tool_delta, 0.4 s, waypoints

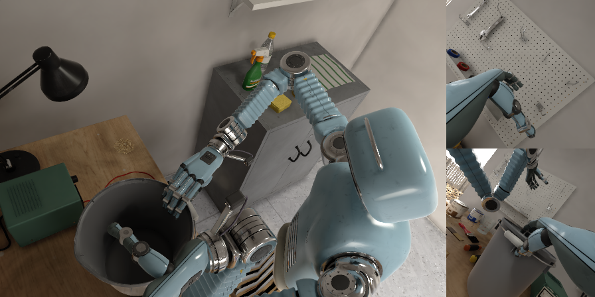R 65 804 442, -24 89 -39, -49 -45 -74, 56, tips 16 81 126, 25 155 127, 7 151 127, -11 155 122, -28 156 103. L -82 464 139, -93 2 36, 36 10 93, 108, tips 16 -23 126, 25 -155 127, 7 -155 127, -11 -156 122, -28 -156 103. Camera 1048, 16 77 62, 98 -20 0

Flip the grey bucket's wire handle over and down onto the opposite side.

R494544448499498498503t500496501m500500500r500500500l499502498 L500500500
